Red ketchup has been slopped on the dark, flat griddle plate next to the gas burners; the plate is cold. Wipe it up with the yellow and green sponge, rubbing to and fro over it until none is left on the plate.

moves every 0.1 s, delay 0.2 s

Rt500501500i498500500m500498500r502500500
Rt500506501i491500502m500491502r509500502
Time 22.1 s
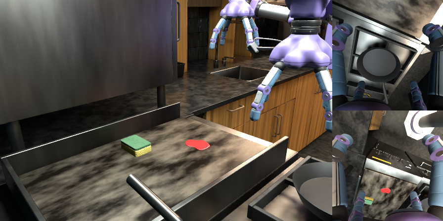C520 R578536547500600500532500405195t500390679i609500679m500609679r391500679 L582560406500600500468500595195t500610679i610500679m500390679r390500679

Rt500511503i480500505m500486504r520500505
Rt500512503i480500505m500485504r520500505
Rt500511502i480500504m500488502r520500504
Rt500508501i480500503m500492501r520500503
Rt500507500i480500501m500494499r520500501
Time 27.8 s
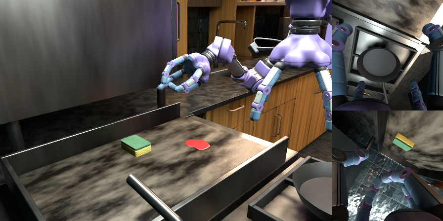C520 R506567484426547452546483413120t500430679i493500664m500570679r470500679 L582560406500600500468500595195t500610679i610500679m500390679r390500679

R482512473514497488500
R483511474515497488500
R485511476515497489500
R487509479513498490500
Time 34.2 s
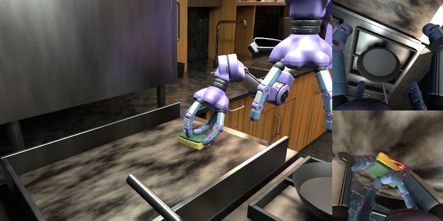C520 R529603463456583466561500421081t500450680i492500663m499551680r469500679 L582560406500600500468500595195t500610679i610500679m500390679r390500679

R505518500
R500514500
R502509499501500500500
R509506494505500505500
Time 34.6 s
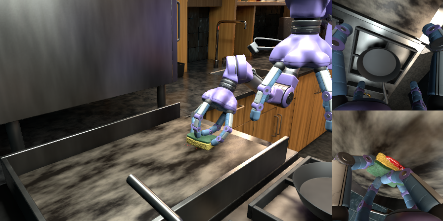C520 R536605463455583466561500421081t500450680i491500662m499551680r469500679 L582560406500600500468500595195t500610679i610500679m500390679r390500679

R516503489508500508500
R519504486502500500500t500503499
R513507488494500491500
R495505502490500487500
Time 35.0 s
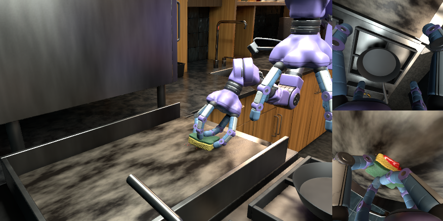C520 R539606461450581470560509421081t500450680i489499661m498550680r468499679 L582560406500600500468500595195t500610679i610500679m500390679r390500679

R479502516490499487500
R467503527
R462504532499500498500
R465506529505500505500
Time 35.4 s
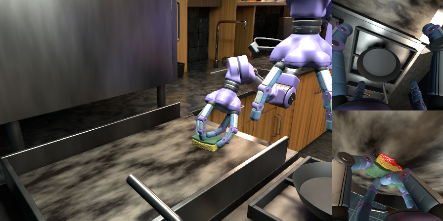C520 R540606460459583462560493421080t500451679i490500661m499551680r469500679 L582560406500600500468500595195t500610679i610500679m500390679r390500679

R472507522510500510500
R494505502511500512500
R516503484511501511500
R530503473507501507500
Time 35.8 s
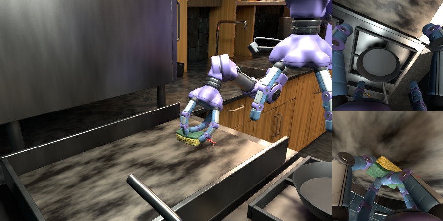C520 R525606473457583464561498421080t500452679i490501661m499552680r469501679 L582560406500600500469500595195t500610679i610500679m500390679r390500679

R536503468502500501500
R534505471496500494500
R526507478491500489500
R504505498489500487500
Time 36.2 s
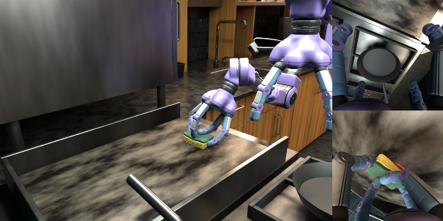C520 R535606464449581472560511421080t500450679i490499661m499550679r468499679 L582560406500600500468500595195t500610679i610500679m500390679r390500679

R483502516490500488500
R469502528495499492500
R462503531500499498500
R459506523505500505500
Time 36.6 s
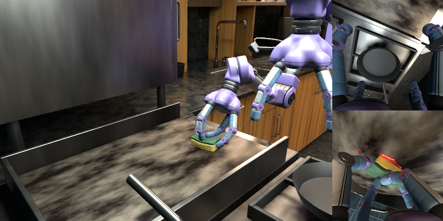C520 R538606461460583460560491421080t500451679i489501661m499551680r468501679 L582560406500600500468500595195t500610679i610500679m500390679r390500679

R462507510509500510500
R481505487511500512500
R503502469511501511500
R523502462507501507500
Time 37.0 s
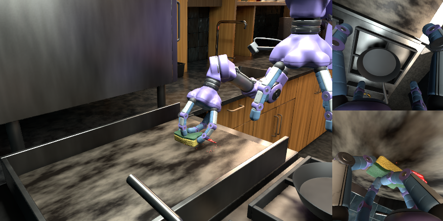C520 R523606470457583464561498421080t500452679i490501661m499552680r469501679 L582560406500600500469500595195t500610679i610500679m500390679r390500679

R533503464501501502500
R533506470495500495500
R526507478491500489500
R504505497490500487500
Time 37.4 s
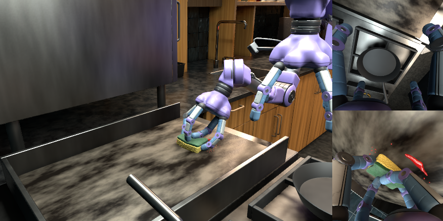C520 R529606457448581472560511421080t500450679i490499661m499550679r469499679 L582560406500600500468500595195t500610679i610500679m500390679r390500679

R483502516491499488500
R468502528494499492500
R463503533499500497500
R466505531505500505500
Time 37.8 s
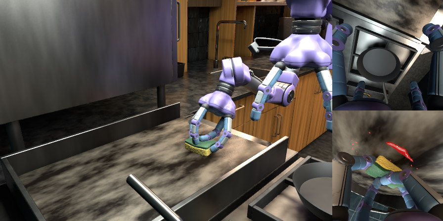C520 R532606454461583461561491421080t500451679i489501661m499551680r468501679 L582560406500600500468500595195t500610679i610500679m500390679r390500679

R473507526509500510500
R484507516508500507500
hold
hold
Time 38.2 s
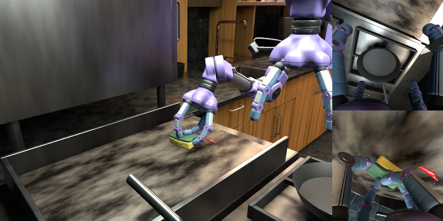C520 R519606466457583464561498421080t500452679i490501661m499552680r468501679 L582560406500600500468500595195t500610679i610500679m500390679r390500679

hold
hold
hold
R511504492505500505500
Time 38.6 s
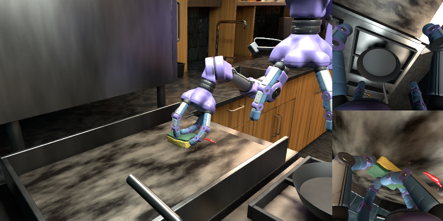C520 R518606468455583466561501421081t500452679i489501661m499552680r468501679 L582560406500600500469500595195t500610679i610500679m500390679r390500679

R525502481508500509500
R535502472506501506500
R536503469502501501500
R532505470496500494500
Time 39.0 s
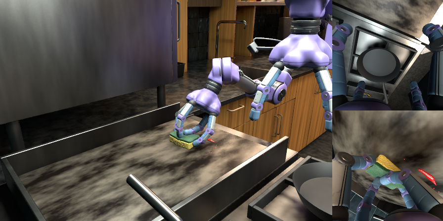C520 R522606464449581471561510421080t500450679i489499661m499550680r468499679 L582560406500600500469500595195t500610679i610500679m500390679r390500679

R525507476491500488500
R503505495489500487500
R481502514490499488500
R467502527495499492500
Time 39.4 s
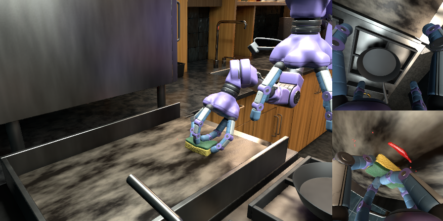C520 R535606452454582467560502420080t500450679i489499661m499550680r468499679 L582560406500600500468500595195t500610679i610500679m500390679r390500679

R462503532500500498500
R465506529505500505500
R473507521509500510500
R495505501511500512500
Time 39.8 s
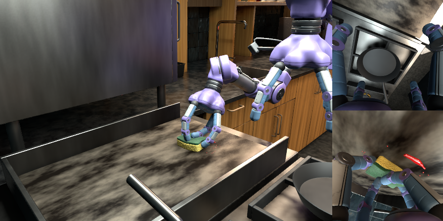C520 R525606461462583460560489421080t500452679i490501662m500551680r469501679 L582560406500600500468500595195t500610679i610500679m500390679r390500679

R519503481511500511500
R533502470507501507500
R538503467
R537504469
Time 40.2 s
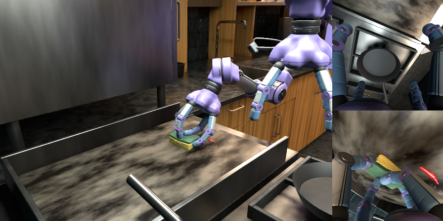C520 R522606463450581471561509421080t500450679i490499661m499550680r468499679 L582560406500600500469500595195t500610679i610500679m500390679r390500679

R531504475500500498500
R506506497495500493500
R479507520491499489500
R463504534490499487500
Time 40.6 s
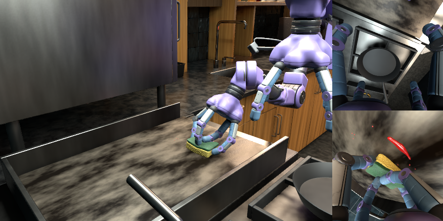C520 R536606450448581473560512421080t500450679i490499661m499550679r468499679 L582560406500600500468500595195t500610679i610500679m500390679r390500679

R459502537491500488500
R458502535495500493500
R461503529
R486505505505500504500
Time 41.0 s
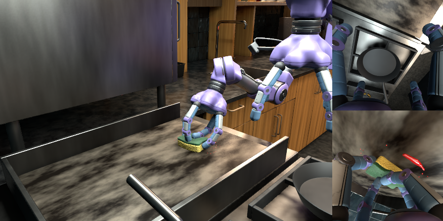C520 R526606460461583460560491421080t500452679i489501661m499552680r468501679 L582560406500600500468500595195t500610679i610500679m500390679r390500679

R516507480510500511500t500501500
R535505465511500513500
R541503463510501510500
R541502466506501506500
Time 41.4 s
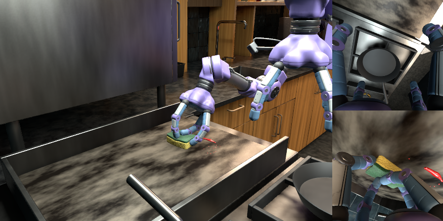C520 R520606464456583465561498421081t500450679i489499661m499551680r469499679 L582560406500600500469500595195t500610679i610500679m500390679r390500679

R537503471502500502500
R511505493497500495500
R482507518492500489500
R464505533490500487500
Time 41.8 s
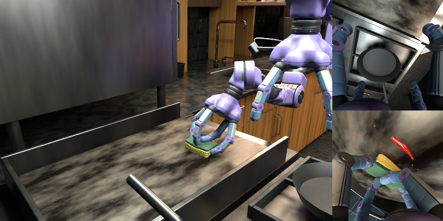C520 R535606450448581472560511421080t500450679i490499661m499550680r468499679 L582560406500600500468500595195t500610679i610500679m500390679r390500679

R459502537491499488500
R459502535494499492500t500501500
R461503532498500497500
R485505510504500504500
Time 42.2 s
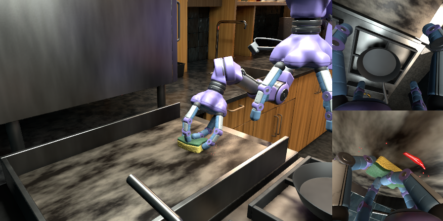C520 R525606459461583461561491421080t500452679i489501661m499552680r468501679 L582560406500600500468500595195t500610679i610500679m500390679r390500679

R515507484510500510500t500502500
R535506468512501512500t500501500
R541503464510501511500
R541502466506500507500
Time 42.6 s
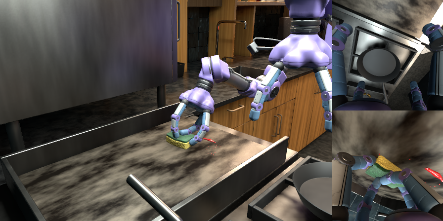C520 R519606464457583464561498421081t500450680i489499661m499551680r468499679 L582560406500600500469500595195t500610679i610500679m500390679r390500679

R539503470t500503499
R515505491497500495500
R485507516492500489500
R465505532490500487500
